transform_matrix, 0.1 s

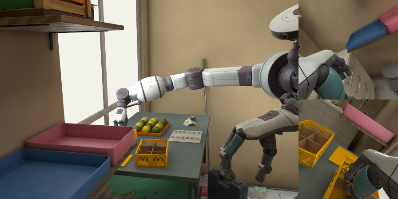R 876 -421 62, 0 10 -99, 31 95 10, 0, tips 21 48 153, 33 66 155, 9 68 154. L 536 489 273, 21 3 -98, -97 -13 -21, 59, tips 21 -18 154, 34 -97 155, 9 -98 155. Base. Camera 788 1089 574, -5 -98 -19, -100 5 -2
right matrix: -0.951 0.310 -0.004 0.876 0.308 0.946 0.102 -0.421 0.035 0.096 -0.995 0.062; gripper: 0.000; thumb: 0.021 0.048 0.153; index: 0.033 0.066 0.155; middle: 0.009 0.068 0.154
left matrix: 0.133 -0.970 0.205 0.536 -0.991 -0.129 0.033 0.489 -0.006 -0.208 -0.978 0.273; gripper: 0.059; thumb: 0.021 -0.018 0.154; index: 0.034 -0.097 0.155; middle: 0.009 -0.098 0.155
base: 0.000 0.000 0.000

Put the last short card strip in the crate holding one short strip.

right matrix: -0.951 0.310 -0.003 0.876 0.308 0.946 0.101 -0.421 0.034 0.095 -0.995 0.052; thumb: 0.021 0.056 0.151; index: 0.032 0.062 0.153; middle: 0.008 0.064 0.152
left matrix: 0.133 -0.970 0.206 0.536 -0.991 -0.129 0.033 0.489 -0.006 -0.208 -0.978 0.273; gripper: 0.060; index: 0.034 -0.098 0.155
